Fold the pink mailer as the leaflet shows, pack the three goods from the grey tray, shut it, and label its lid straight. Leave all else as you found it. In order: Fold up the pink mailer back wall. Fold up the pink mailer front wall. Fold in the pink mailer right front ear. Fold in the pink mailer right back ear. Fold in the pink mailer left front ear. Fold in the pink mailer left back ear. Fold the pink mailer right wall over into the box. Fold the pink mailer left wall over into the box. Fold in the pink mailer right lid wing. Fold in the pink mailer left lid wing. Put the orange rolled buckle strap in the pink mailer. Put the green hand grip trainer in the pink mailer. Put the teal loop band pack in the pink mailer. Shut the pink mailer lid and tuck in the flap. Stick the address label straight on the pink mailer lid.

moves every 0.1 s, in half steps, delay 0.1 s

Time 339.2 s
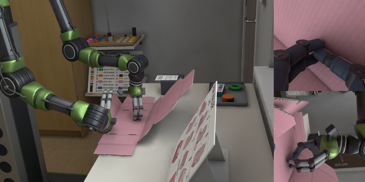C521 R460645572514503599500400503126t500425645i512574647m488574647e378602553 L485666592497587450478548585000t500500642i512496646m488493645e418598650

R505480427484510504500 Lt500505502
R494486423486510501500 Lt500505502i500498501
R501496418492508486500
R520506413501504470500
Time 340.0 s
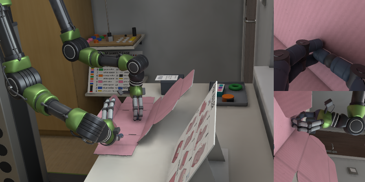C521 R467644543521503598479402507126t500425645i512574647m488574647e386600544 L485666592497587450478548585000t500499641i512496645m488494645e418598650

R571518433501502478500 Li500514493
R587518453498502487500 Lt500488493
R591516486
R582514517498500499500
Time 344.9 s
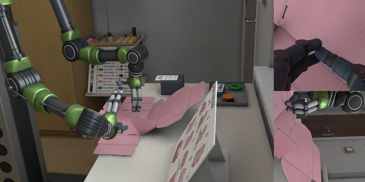C521 R473633541536496593491400499126t500425645i512574647m488574647e386600543 L484656592495587451477546586000t500503642i512495647m488495646e417598650

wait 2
R497498501
hold
Rt500501500i500499500m500499500 Lt500500501m500501500
R494484499t500506500i500495500m500495500 L495490509498500496500t500508504i500493503m500493503
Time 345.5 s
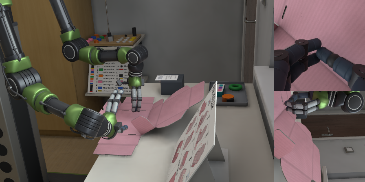C521 R472633541536496593491400499126t500425645i512574647m488574647e386600543 L484656593495587451477546586000t500505643i512494647m488495646e417598650

R486464496i500495500 L489474519493500492500t500532509i500469507m500468508
R479444492t500506500i500495500m500495500 L483460529489500487500t500556506i500449505m500444504
R474436492t500506500i500496500m500496500 L481454533487502486500t500558500i500447500m500439497
R475440495497500501500t500506500i500495500m500496500 L480452535487502486500t500544494i500461496
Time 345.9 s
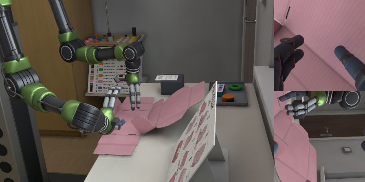C521 R470627540536496593491400499119t500432645i512568647m488568647e384600544 L483651596500585448480551584066t500543652i512460654m488458654e413600653

R479452500496502502500t500506500i500496500m500496500 L481454533489502487500i500474493m500477494
R487470506492504507500t500505500i500496500m500496500 L483454534488502489500t500510496
R492488514486504508500t500505500i500496500m500496500 L480456535490502490500i500493497m500497499
R496500523482506511500t500505500i500496500m500496500 L476462537486504492500
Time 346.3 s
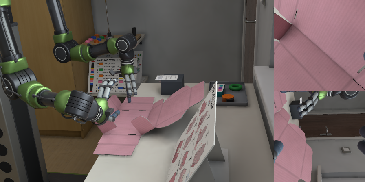C521 R467619540538502592495400504105t500439645i512562647m488562647e380601547 L479642602506581441486559579126t500575645i512426647m488426647e403602660

R497506526481506512500t500506500i500496500m500496500 L472468541485506494500i500500499
R498508527481508512500t500506500i500496500m500496500 L471472543484508495500
R499508525481506512500t500506500i500496500m500496500 L470474545484510495500
R498508527480506511500t500506500i500496500m500496500 L471474543483510497500
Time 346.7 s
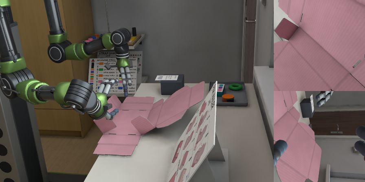C521 R467621544541514590502401515096t500445645i512558647m488558647e378602550 L475637608507575434491566575126t500576645i512427647m488426647e396602664

R497510526480506511500t500506500i500496500m500496500 L468474544485510498500
R498508527481508512500t500506500i500496500m500496500 L468474544485508498500
R498508527481508512500t500506500i500496500m500496500 L468474544485508498500
R499508525481508512500t500505500i500495500m500496500 L471474543484508500500
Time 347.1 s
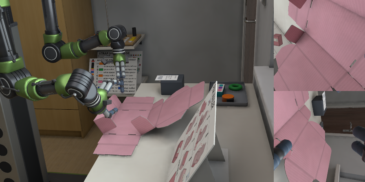C521 R467623549543530585511405527083t500453645i512553647m488553647e374602554 L469631617503567426496574567126t500576645i512426646m488426647e386602666

R499508525481506512500t500505500i500495500m500496500 L469474542484508500500
R499508525481506512500t500505500i500495500m500496500 L469474542485508498500
R498508527480506511500t500505500i500495500m500495500 L468474544485508498500
R497508526480508511500t500505500i500495500 L470480540483508497500
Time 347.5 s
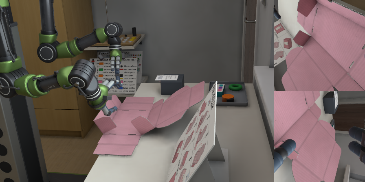C521 R467625553544541580519409537073t500458645i512548647m488549647e372602555 L464627624500561421500579561126t500576645i512426646m488426647e382601666

R497508526481508512500t500505500i500495500m500495500 L471488539482508499500
R498508524484506512500t500505500i500495500m500495500 L474500533482508499500
R500506521485504510500t500505500i500495500m500495500 L473512531481506501500
R506510522484500507500t500505500i500495500m500495500 L473522526481506501500
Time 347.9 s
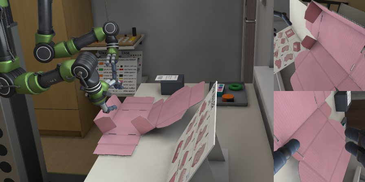C521 R467627557544553573527415546062t500464645i512543647m488544647e370602557 L459625630497552415503586552126t500576645i512426646m488426647e377600663

R513516530480496507500t500505500i500495500m500495500 L474524524479506500500
R520522537478490506500t500505500i500495500m500495500 L474524524479506500500
R523524544475488507500t500505500i500495500m500495500 L474524524479504500500
R523524544475488507500t500505500i500495500m500495500 L474524524479504500500
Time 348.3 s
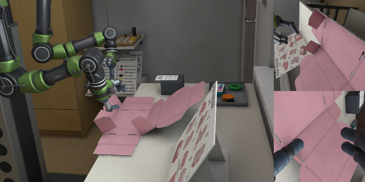C521 R470630562539564567529423557051t500469645i512537647m488538647e371602556 L455629634493540409504592540126t500576645i512426646m488426647e374600660

R523524544475488507500t500505500i500495500m500495500 L476524525479506500500
R523524544475488507500t500505500i500495500m500495500 L477526524481506501500
R524524542474488506500t500505500i500495500m500495500 L481528521481504501500
R523524544473488507500t500505500i500495500m500495500 L491534511487504499500
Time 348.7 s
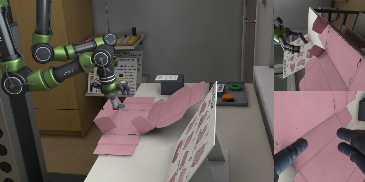C521 R474635570531575559528434570040t500475645i512532647m488533647e377602556 L451634639490528405505596528126t500576645i512426646m488426647e374600657

R523524544473488507500t500505500i500495500m500495500 L504542500493502500500
R523526544475488507500t500505500i500495500m500495500 L517550491
R523526544475488507500t500505500i500495500m500494500 L524552486
R523526544475488507500t500505500i500495500m500494500 L529546486
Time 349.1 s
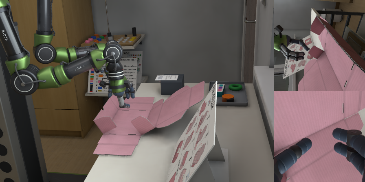C521 R479641578523586546524449583027t500482645i512525647m488527647e387601558 L453643638489523403505597523126t500576645i512426646m488426647e378600658

R523526544474488508500t500505500i500495500m500494500 L529534489
R521532540477490508500t500505500i500495500m500494500 L521520491
R516540532481492505500t500505500i500495500m500494500
R510554519487496502500t500505500i500495500m500494500
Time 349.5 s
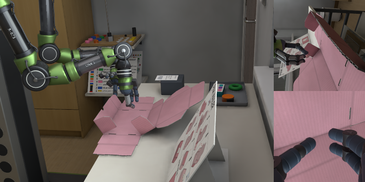C521 R483646584516592535521462590017t500487645i512521647m488521647e393599561 L457647637489524403505597523126t500576645i512426646m488426647e381601660

R504568509t500505500i500495500m500494500
R501568503497500501500t500505500i500495500m500494500
R498558499t500504500i500495500m500494500
R498536499t500503500i500494500m500494500
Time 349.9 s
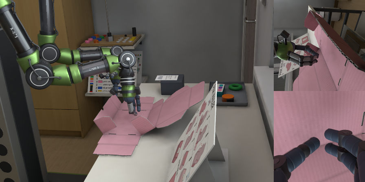C521 R484657586514594531520466592005t500493645i512515647m488514647e396598563 L457647637489524403505597523126t500576645i512426646m488426647e382601660

R498518499i500494500m500494500
Ri500494500m500494500
Ri500494500m500494500
Rt500501499i500499499m500498499
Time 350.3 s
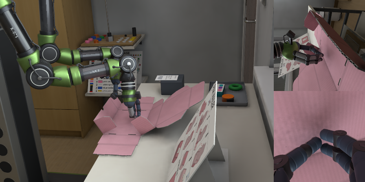C521 R484661586514594531520466592000t500495645i512509647m488507647e396598563 L457647637489524403505597523126t500576645i512426646m488426647e382601660

Rt500507497i500495497m500494497
Rt500513493i500490495m500490495
Rt500521488i500484492m500483491
R499498497t500513493i500489496m500489495
